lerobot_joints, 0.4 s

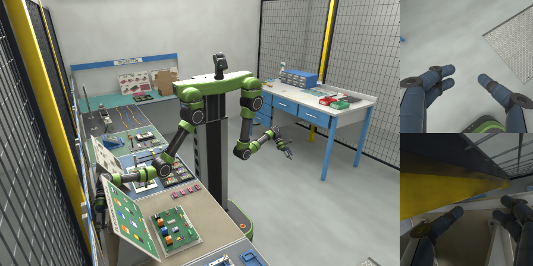R joints 79 36 69 63 -69 103, 356 -878 920, 46 -29 -84, -85 11 -51, 49, tips 0 -13 146, 12 60 147, -12 48 147. L joints 99 -17 123 52 -108 44, 169 552 809, 33 51 -79, 78 -62 -6, 35, tips 0 26 146, 12 -25 147, -12 -25 146. Torso joints 556. Base. Camera 1425 -790 1866, -82 37 -43, 43 90 -5
{"right_j1.pos": 79.1, "right_j2.pos": 36.5, "right_j3.pos": 68.8, "right_j4.pos": 62.7, "right_j5.pos": -68.7, "right_j6.pos": 103.3, "right_grip.pos": 39, "right_thumb_x.pos": 0.0, "right_thumb_y.pos": -12.7, "right_thumb_z.pos": 145.7, "right_index_x.pos": 11.5, "right_index_y.pos": 59.6, "right_index_z.pos": 146.9, "right_middle_x.pos": -11.5, "right_middle_y.pos": 47.9, "right_middle_z.pos": 146.7, "left_j1.pos": 99.2, "left_j2.pos": -16.7, "left_j3.pos": 123.4, "left_j4.pos": 52.1, "left_j5.pos": -108.1, "left_j6.pos": 44.3, "left_grip.pos": 27, "left_thumb_x.pos": 0.0, "left_thumb_y.pos": 26.4, "left_thumb_z.pos": 145.6, "left_index_x.pos": 11.5, "left_index_y.pos": -25.3, "left_index_z.pos": 146.6, "left_middle_x.pos": -11.5, "left_middle_y.pos": -25.3, "left_middle_z.pos": 146.3, "t1.pos": 555.9, "forward.pos": 0.0, "left.pos": 0.0, "turn_left.pos": 0.0}

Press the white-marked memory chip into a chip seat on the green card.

{"right_j1.pos": 78.8, "right_j2.pos": 32.6, "right_j3.pos": 73.7, "right_j4.pos": 60.3, "right_j5.pos": -62.9, "right_j6.pos": 107.0, "right_grip.pos": 39, "right_thumb_x.pos": 0.0, "right_thumb_y.pos": -12.0, "right_thumb_z.pos": 145.4, "right_index_x.pos": 11.5, "right_index_y.pos": 59.6, "right_index_z.pos": 146.8, "right_middle_x.pos": -11.5, "right_middle_y.pos": 48.2, "right_middle_z.pos": 146.5, "left_j1.pos": 99.2, "left_j2.pos": -16.8, "left_j3.pos": 123.4, "left_j4.pos": 52.1, "left_j5.pos": -108.1, "left_j6.pos": 44.3, "left_grip.pos": 28, "left_thumb_x.pos": 0.0, "left_thumb_y.pos": 26.4, "left_thumb_z.pos": 145.0, "left_index_x.pos": 11.5, "left_index_y.pos": -25.8, "left_index_z.pos": 146.3, "left_middle_x.pos": -11.5, "left_middle_y.pos": -25.4, "left_middle_z.pos": 146.1, "t1.pos": 555.9, "forward.pos": 0.0, "left.pos": 0.0, "turn_left.pos": 0.0}
